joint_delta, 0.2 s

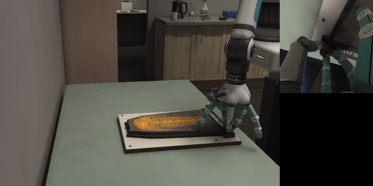R joints -48 32 123 0 24 170, 346 314 901, 0 0 -100, -53 -85 0, 25, tips 0 -20 146, 89 -29 145, 12 16 146, -12 17 146, -89 -29 145. Torso joints 762. Base. Camera 778 1145 1332, -15 -93 -34, -99 16 1

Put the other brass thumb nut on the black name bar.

R500498500505501464486t500500500i500500500m500500500r500500500l500500500 B500500500
